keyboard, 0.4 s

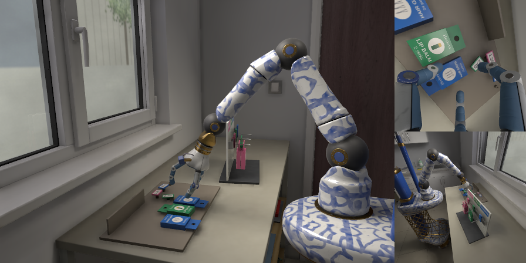R -53 427 1068, -42 90 8, -28 -21 94, 75, tips 0 -46 147, 40 23 147, -39 23 146. Base. Camera 1351, 0 21 98, 100 2 0

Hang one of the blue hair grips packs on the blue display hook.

> f5 w1
